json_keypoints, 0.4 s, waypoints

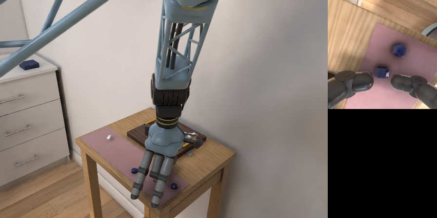R 646 -51 902, 1 0 -100, -98 -21 -1, 23, tips 0 -24 158, 30 124 157, 0 22 160, -30 124 157. Camera 155 -405 1449, 70 53 -48, 61 -79 3
{"arm": {"points": [645.0, -51.3, 1021.6, 666.7, -46.8, 901.7, 624.7, -56.0, 901.4], "thumb": [0.0, -24.3, 158.0], "index": [30.3, 124.4, 157.1], "middle": [0.0, 21.9, 160.2], "ring": [-30.3, 124.4, 157.3]}}

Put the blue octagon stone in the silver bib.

{"arm": {"points": [645.7, -51.7, 1011.5, 665.7, -47.7, 891.6, 627.3, -56.1, 891.4], "thumb": [0.0, -22.3, 157.5], "index": [30.3, 121.9, 159.6], "middle": [0.0, 19.9, 159.7], "ring": [-30.3, 124.2, 157.5]}}
